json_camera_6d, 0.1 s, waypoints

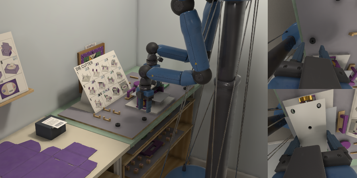R 108 -38 2248, -1 92 40, -86 -21 47, 87. L 61 112 2058, -1 92 39, -69 -29 66, 51. Base. Camera 1001, 1 -92 -39
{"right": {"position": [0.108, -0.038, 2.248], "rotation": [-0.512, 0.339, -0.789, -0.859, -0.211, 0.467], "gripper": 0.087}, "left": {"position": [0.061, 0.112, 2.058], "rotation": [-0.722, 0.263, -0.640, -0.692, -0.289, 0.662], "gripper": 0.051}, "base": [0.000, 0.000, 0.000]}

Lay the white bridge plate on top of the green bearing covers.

{"right": {"position": [0.108, -0.033, 2.250], "rotation": [-0.515, 0.330, -0.791, -0.857, -0.212, 0.469], "gripper": 0.078}, "left": {"position": [0.061, 0.111, 2.058], "rotation": [-0.722, 0.263, -0.640, -0.692, -0.289, 0.662], "gripper": 0.051}, "base": [0.000, 0.000, 0.000]}
